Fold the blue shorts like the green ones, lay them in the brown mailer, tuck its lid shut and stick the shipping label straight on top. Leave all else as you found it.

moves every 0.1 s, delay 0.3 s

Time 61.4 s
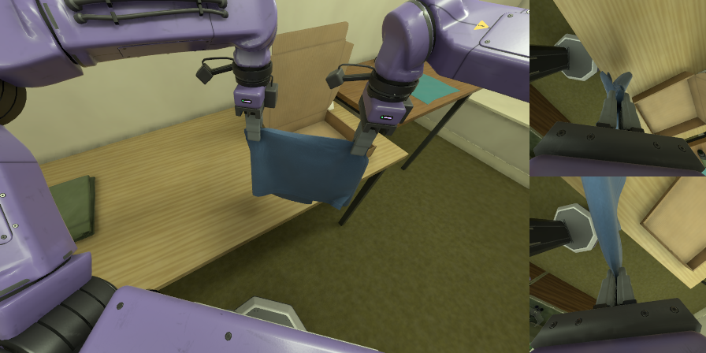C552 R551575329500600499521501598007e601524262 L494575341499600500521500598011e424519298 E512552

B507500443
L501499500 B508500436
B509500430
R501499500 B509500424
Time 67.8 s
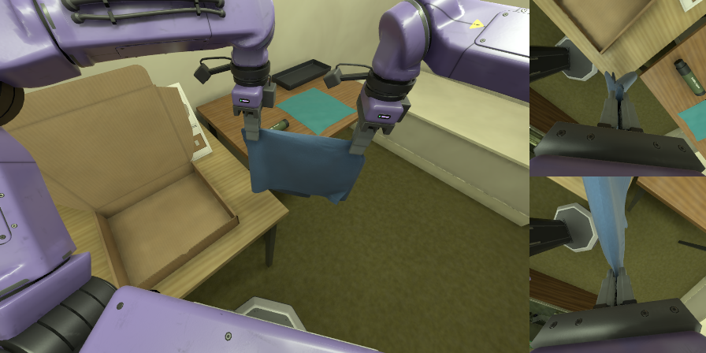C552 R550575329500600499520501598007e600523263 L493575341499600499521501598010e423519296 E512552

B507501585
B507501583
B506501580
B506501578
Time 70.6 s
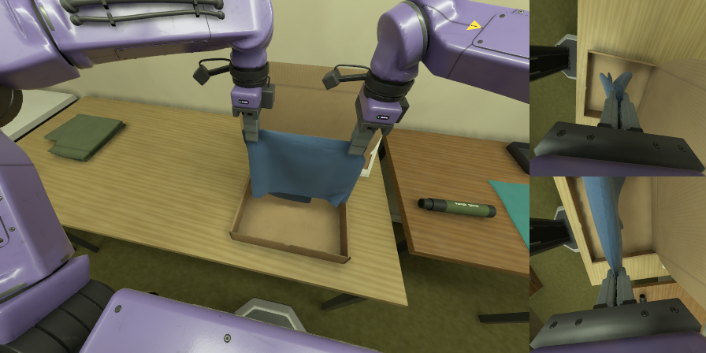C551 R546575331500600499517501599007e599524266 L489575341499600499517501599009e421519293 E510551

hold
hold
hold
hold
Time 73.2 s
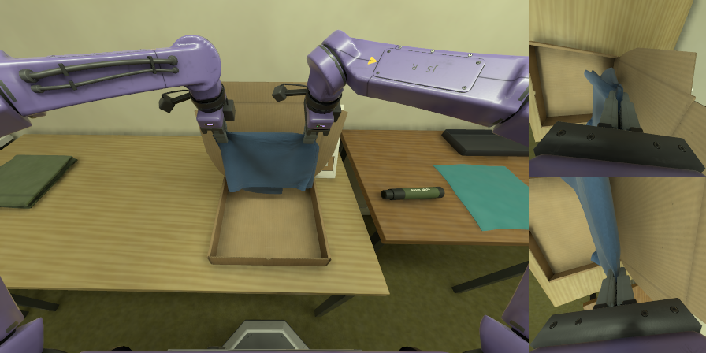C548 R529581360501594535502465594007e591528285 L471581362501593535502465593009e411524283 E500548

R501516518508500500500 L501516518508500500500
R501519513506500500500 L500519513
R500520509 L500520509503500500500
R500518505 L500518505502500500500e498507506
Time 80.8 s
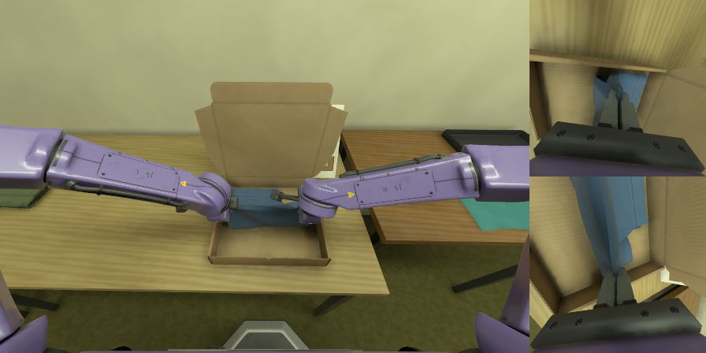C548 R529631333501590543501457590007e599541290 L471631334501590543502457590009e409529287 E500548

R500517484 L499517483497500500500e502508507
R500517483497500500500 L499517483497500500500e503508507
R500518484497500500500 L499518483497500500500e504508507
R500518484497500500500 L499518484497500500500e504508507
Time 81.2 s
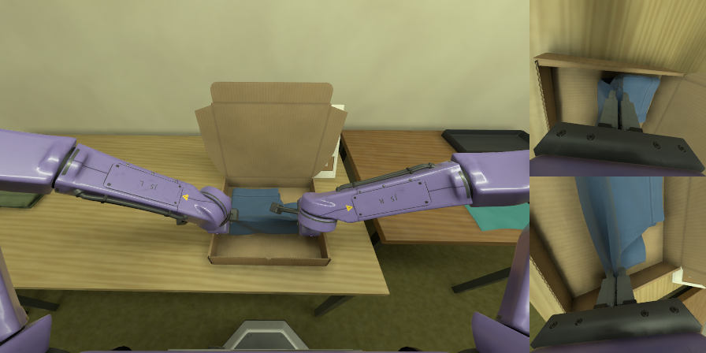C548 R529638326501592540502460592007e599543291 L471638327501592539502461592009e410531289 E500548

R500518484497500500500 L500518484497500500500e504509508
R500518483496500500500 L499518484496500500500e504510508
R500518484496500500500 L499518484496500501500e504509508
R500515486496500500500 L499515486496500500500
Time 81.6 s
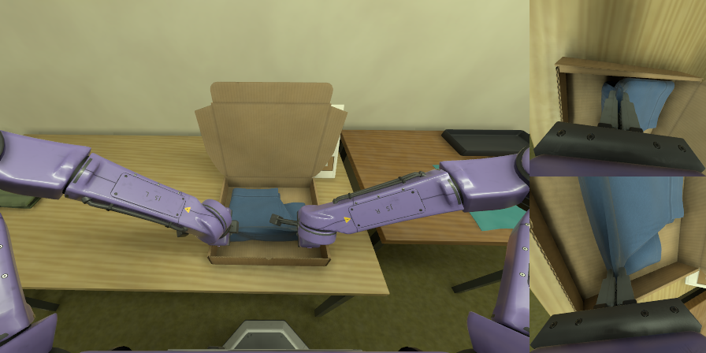C548 R528644320501593536502464593007e597546294 L471644322501593536502464593009e411534291 E500548

R500511490497500500500 L500511489497500500500
R500506494 L500506494
hold
hold
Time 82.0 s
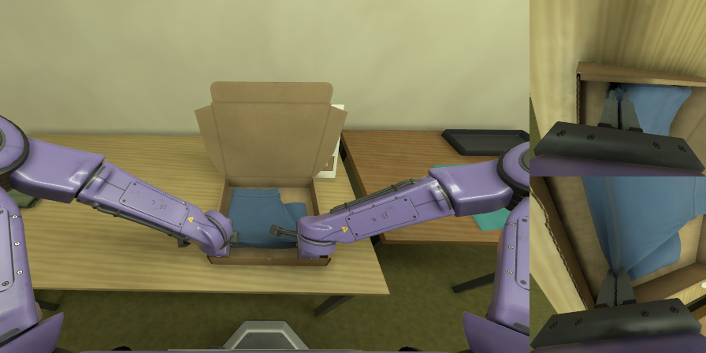C548 R528650315501595532502468595007e597549295 L470650316500595532502468595009e413537294 E500548

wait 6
R500504500499500500500 L499503500499500500500
R500507500 L499506499
R500507500499499500500
R500504500
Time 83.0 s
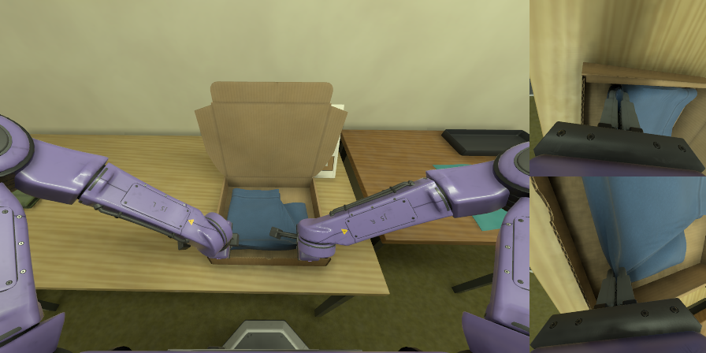C548 R528650315501595531502469595007e597550296 L470651316500595531502469595009e413537294 E500548

hold
hold
R500500500500500500500
hold
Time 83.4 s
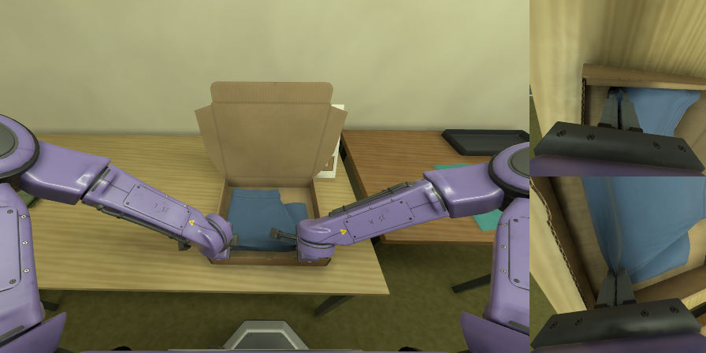C548 R528652315500595531501469595007e596551296 L470652316501595531502469595009e413538295 E500548

hold
hold
R500500500500500500519 L500501500499500500517
hold
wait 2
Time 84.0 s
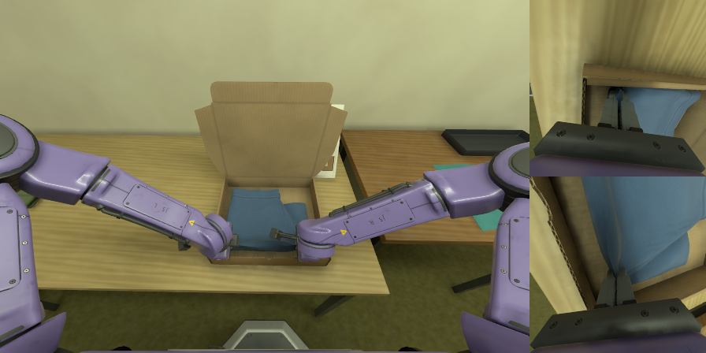C548 R528652315500595531501469595022e596551296 L470652316501595530502470595009e413538295 E500548

R500500500
hold
hold
hold
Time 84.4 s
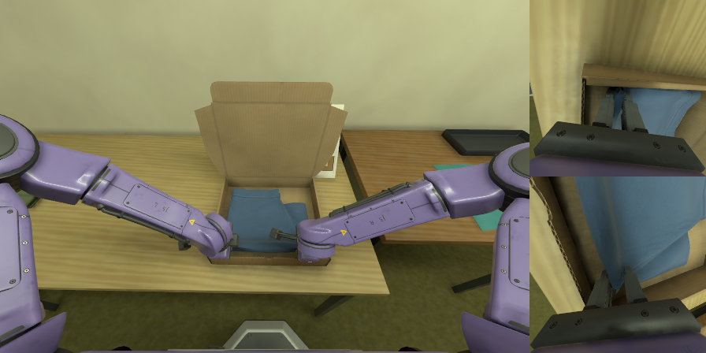C548 R528652315500595531501469595026e596551296 L470652316501595530502470595026e413538295 E500548

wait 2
R500494496498501499500 L500494497
R500488492 L500487493
R500478489497501499500 L500477490499500500500
R500470488496500500500 L500470488497499500500
R500464490495500500500 L500465489496499500500e487479478
R500464493494500500500 L500464492495500500500e484483477
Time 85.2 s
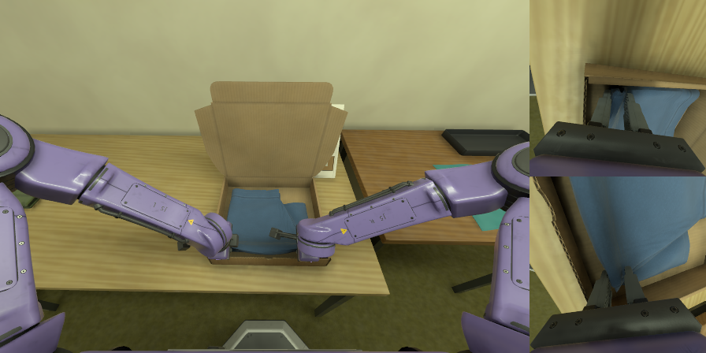C548 R528649313501596529502471596026e597548294 L470649314501595530502470595026e412535292 E500548

R502464497494500501500 L498463497494500500500e480488476
R504464501494500501500 L496464500494501499500e477492476
R509465504495500502500 L493465503494501498500e473498476
R512466506496500504500 L491466506495501497500e471502477
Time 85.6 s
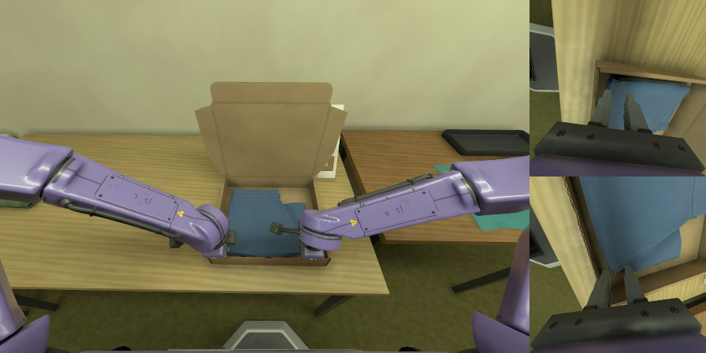C548 R528637310501597523502477597026e602542289 L470637311501597525501475597026e406528284 E500548

R516468509496499505500 L488468509495500495500
R518470511496499506500 L487470511496500495500
R520473513496499506500 L485474513496501494500
R522476514497499506500 L484476515497501494500
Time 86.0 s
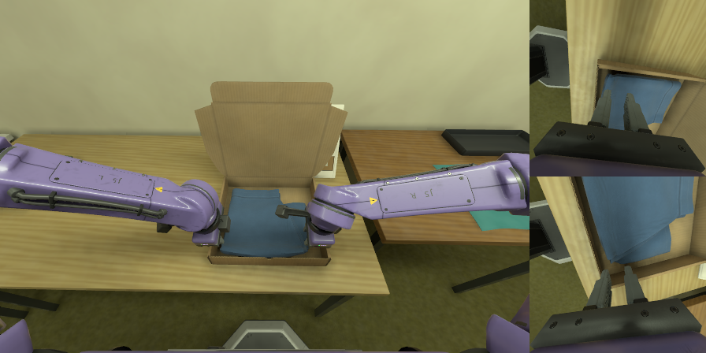C548 R533622312496598517503483599026e611541279 L467622313505598518502482598026e396528275 E500548

R523478516497499506500 L482478516497501493500
R524479517497500507500 L482479518497501493500
R525481518498500507500 L481481519498501493500
R526483518498499507500 L481483520498501493500
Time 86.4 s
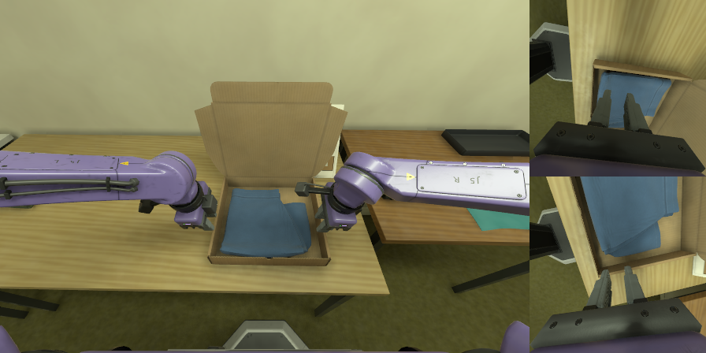C548 R539614316489599513502487599026e620544269 L462613317512598514501486599026e386533268 E500548

R527485520499499507500 L481484521498501493500
R526485521499499507500 L481485521498501493500
R526487522499500507500 L480487522499500493500
R525489521499499507500 L481489522499500493500
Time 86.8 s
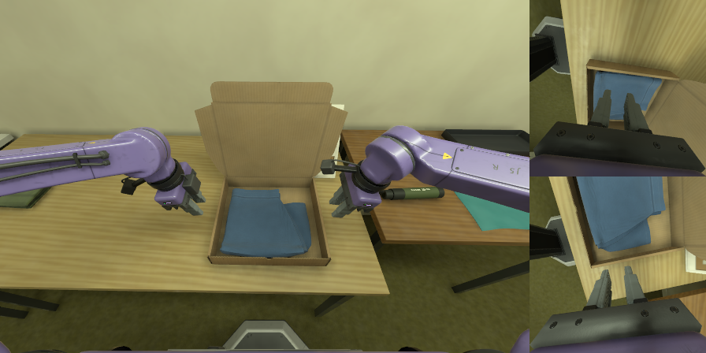C548 R550606323478597510502491600026e625549263 L454606325523597510502489599026e380539264 E500548

R522492518499499506500 L484491519499500494500
R517494514500500505500 L488493515500501495500e496510501
R510497508 L493496508
R504498503500500501500 L497499503500500499500
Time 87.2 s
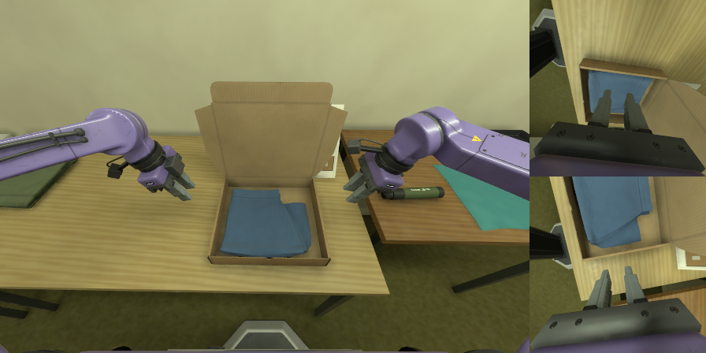C548 R558602330470595508502492600026e627553260 L448602332531595508502491600026e378543263 E500548

hold
hold
L500500500
R500500501500500500512 L500499501500500499512
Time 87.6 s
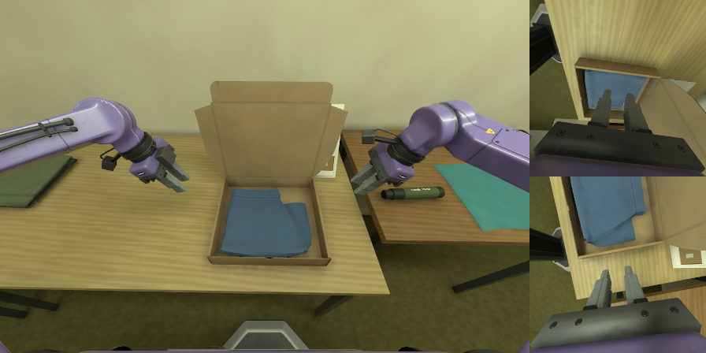C548 R562600333466594508502492600026e627553260 L445600335534594508502491600026e377545263 E500548

R502498506500500503500 L497497507499500497500
R505495513499500507500 L494495514498500493500
R509490524497500512500 L490491525496501489500
R512487533496499515500 L489488534496501486500
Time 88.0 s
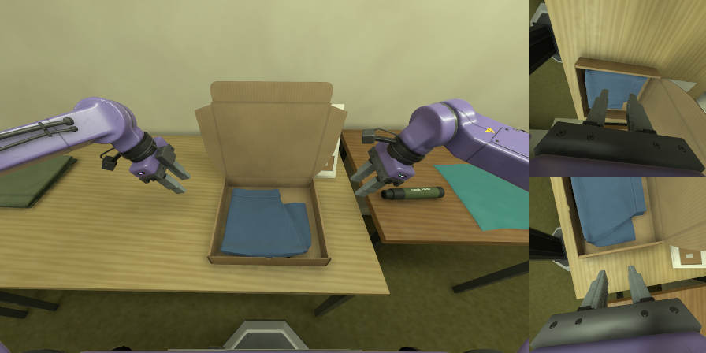C548 R562600334465593508502493600038e627553260 L445599336536593507501492600038e377545263 E500548

R512485538497499516500 L489486540495501485500
R510485540497499515500 L491485541496501485500
R507485541498500514500 L494485542497500486500
R504484541499500512500 L496484542498500487500
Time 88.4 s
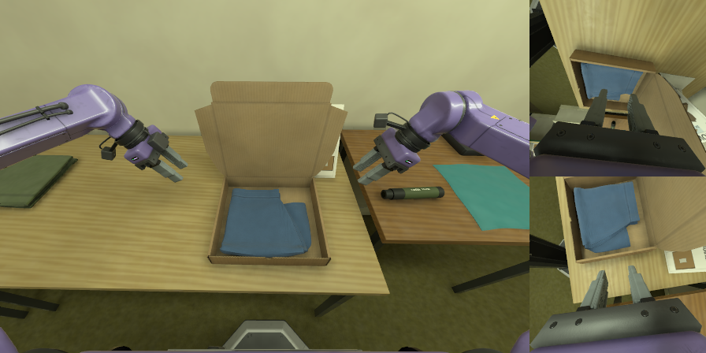C548 R566595346448585503502498600038e625553265 L441595348552586501502497600038e379546269 E500548

R501484542500500511500 L499484543499500489500
R499484543500500509500 L502484543499500491500
R497485544500500508500 L505484544500499493500
R495485543500501506500 L507485543500499494500
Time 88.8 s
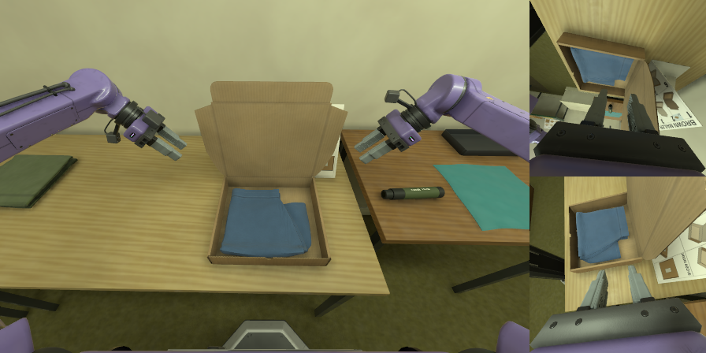C548 R568590359437577501502500600038e618551276 L439590362563577498502500600038e387547281 E500548

R494488536501501505500 L507488536501499495500
R494491527 L507491526
R497494514 L504494514
R499496505 L502496505500500499500
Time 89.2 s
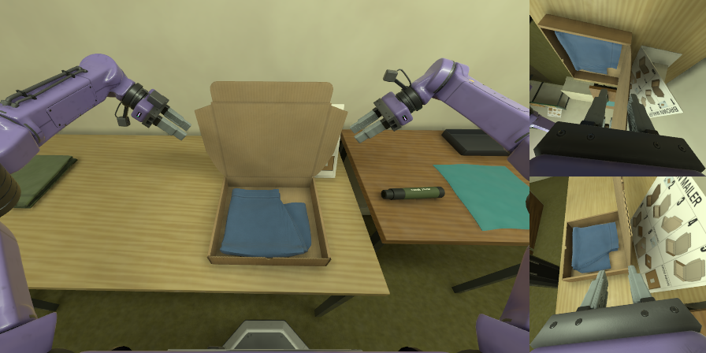C548 R566584376430571501502500600038e605551290 L442584378570571498502500600038e401550294 E500548

R501499500500500500500
hold
hold
hold
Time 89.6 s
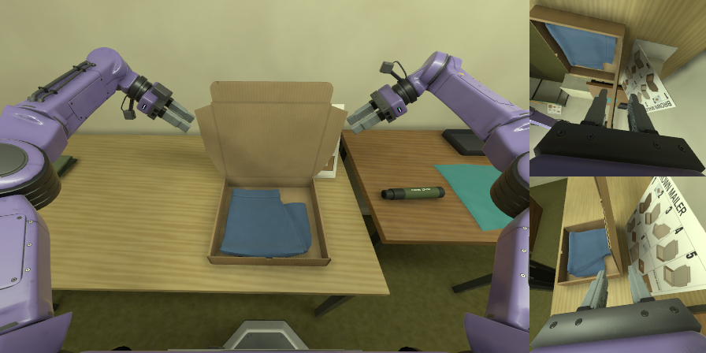C548 R565583379429571502502500600038e600552294 L443583381571570498502500600038e407552298 E500548

L500500500
R498499500 L503499499
R493498500 L507499499
R487497500 L512498500
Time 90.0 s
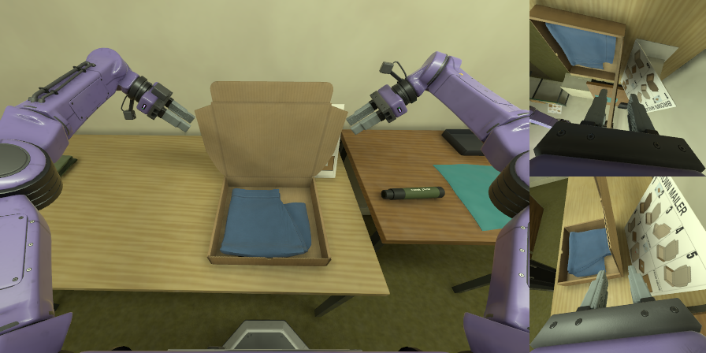C548 R565583379429571501502500600038e600552294 L443583381571570498502500600038e407552298 E500548

R482497500 L518497500
R478496500 L522496500
R476496500 L524496499
R478496500 L521497499
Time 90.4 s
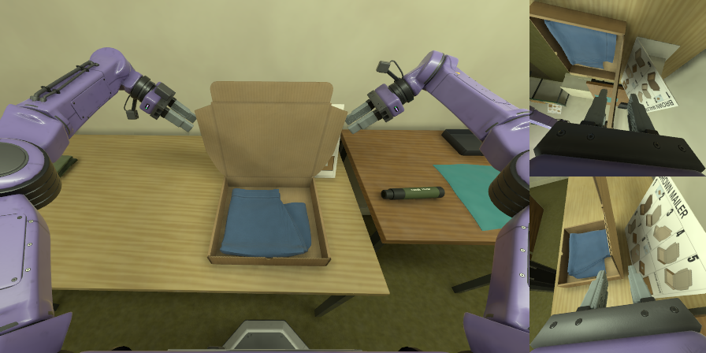C548 R561583379429571501502500600038e600552294 L447583381571571498502500600038e407551298 E500548

R483498501 L517498499
R489498501 L511498500
R494499500
L502499500
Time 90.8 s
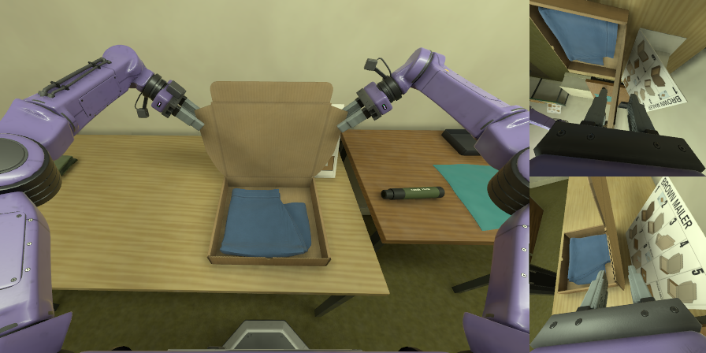C548 R553581379430571501502500600038e598551295 L455581381571571498502500600038e409549298 E500548

hold
hold
hold
R500500500500500500462 L500500500500499501462
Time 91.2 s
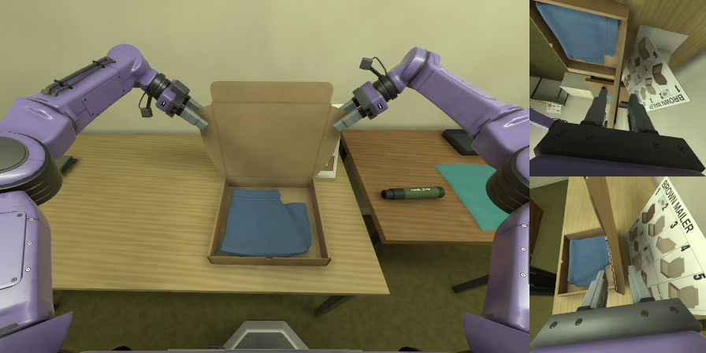C548 R552581379429571501502500600038e598550295 L456581381571571498502500600038e409549298 E500548

hold
hold
hold
hold
hold
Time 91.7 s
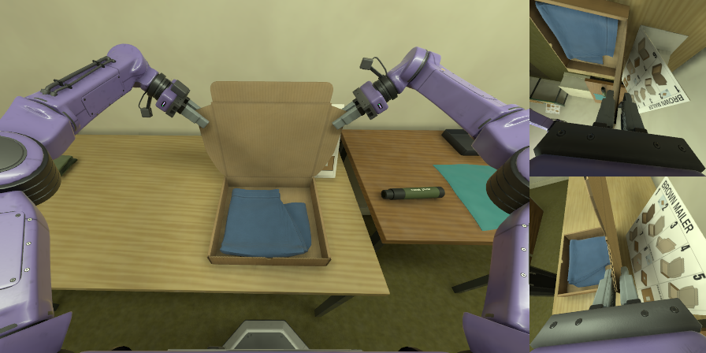C548 R552581379429571501502500600007e598550295 L456581381570571499501500600007e409548298 E500548

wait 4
R500500499500503500500 L500500500500497500500
R500500499500507500500 L500499499501494500500
R500500497500511500500 L500499497501490499500
R500500497500514500500 L500499496500487499500e476491482
R500500496500516500500 L500499496500485499500e475491480
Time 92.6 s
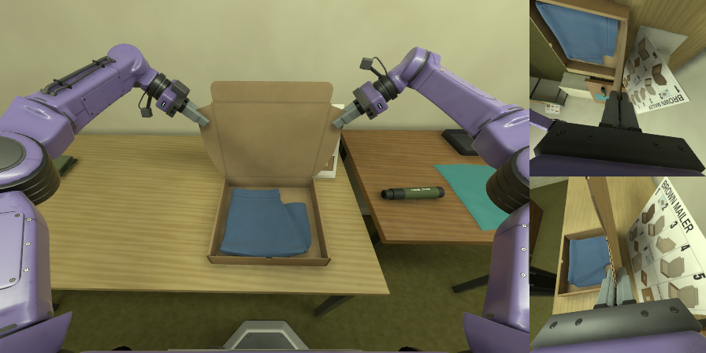C548 R552581379430571504506500600007e600550294 L456581381570571501498500600007e407547297 E500548

R499500496500516500500 L500499497500484499500
R499500496500517501500 L500499497500483499500
R499500496500517501500 L501499496500483499500
R498500497499517501500 L501499496500483499500
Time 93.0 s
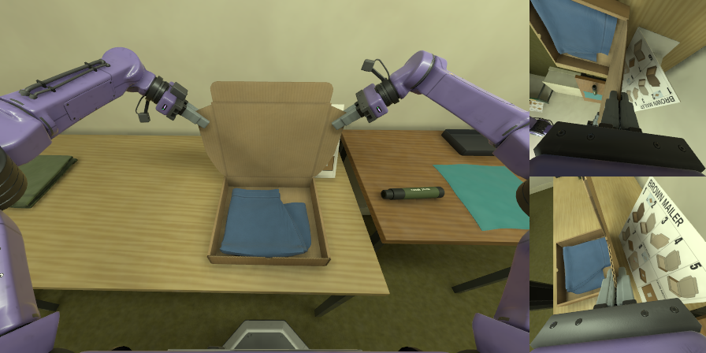C548 R552581378431571515521499598007e608549287 L456581380569571512484499599007e399544290 E500548

R498500497499517501500 L501499497499483499500
R498500497499517500500 L502499497499483499500
R498500496499517500500 L502499497500483499500
R498500496499516500500 L502499496500483500500
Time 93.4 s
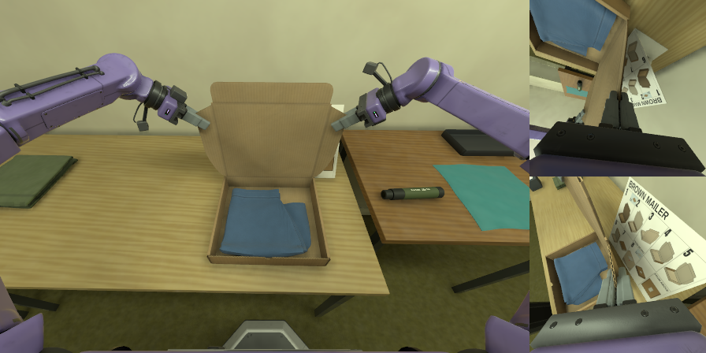C548 R551581376436570531543499590007e614548280 L456581378565571528461499592007e394540283 E500548

R497500497499516500500 L503499497500483500500
R497500497499516500500 L503499497499483500500
R497500497499517500500 L503500497499484500500
R497500497499517500500e498485491 L504500497499484500500
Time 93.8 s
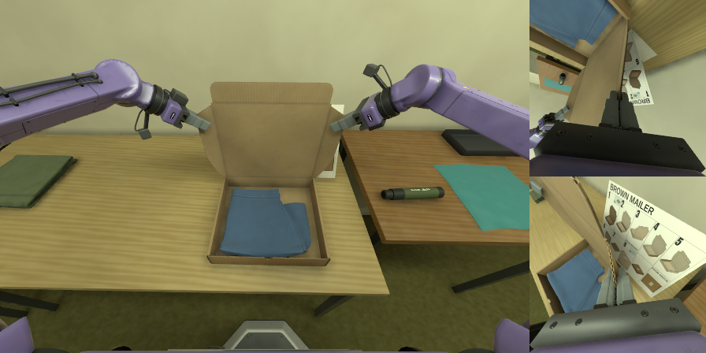C548 R551581375444570544561500579007e617547275 L457581377558570542442499582007e392534277 E500548

R497501497499517500500 L504500497499484500500
R496501497499516500500 L504500497499483500500
R496501498499515500500 L504500498499484501500
R497501498499513500500 L503500498499487501500
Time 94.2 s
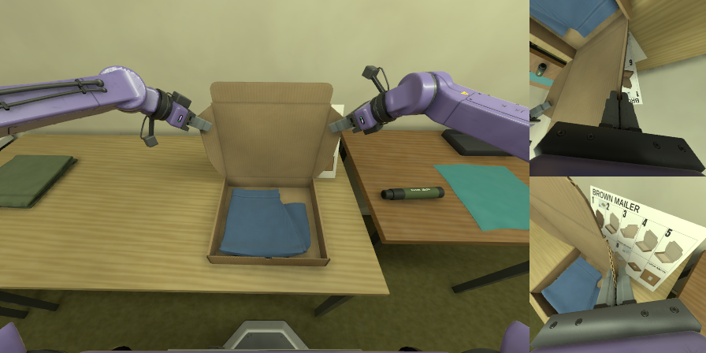C548 R550581374454570555577500564007e617542271 L458581376549570553427500568007e396526273 E500548

R498501499499510500500 L503500499499490501500
R498501499499506500500
hold
hold
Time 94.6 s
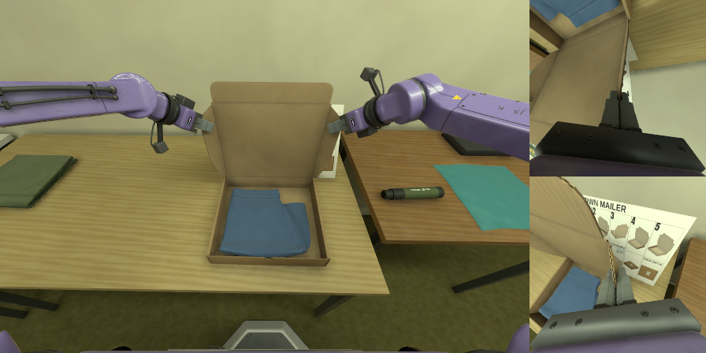C548 R549581373463570561586500551007e615537270 L459581375539570560417500555007e404517269 E500548

hold
R499501500499500500505 L501500500499500500505
Le493506503
Le485512505
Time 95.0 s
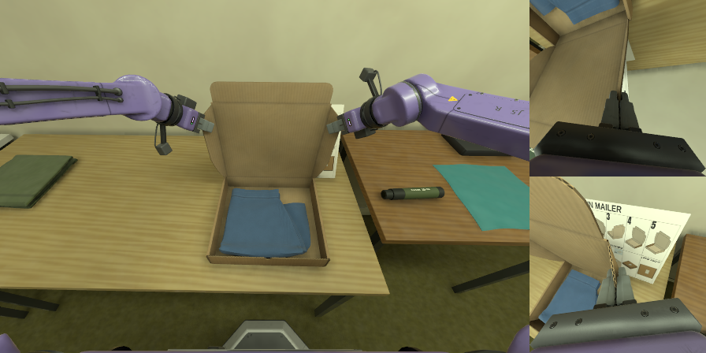C548 R549581373465570563588500548007e615536270 L459581375537570561415500552007e406516269 E500548

Le479518506
Le476522507
Le476525508
Le476528509
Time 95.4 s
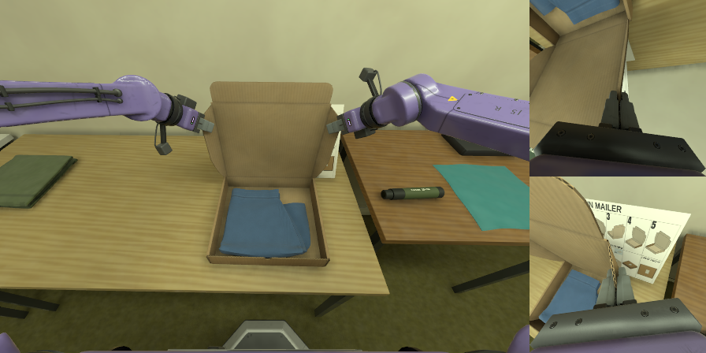C548 R549581373465570562588500548007e615536270 L459581375537570561415500552007e401520270 E500548

L501500500500500500500e477530510
Le478533510
Le480534511
R500501500500501500500 L501500500500499500500e486527509
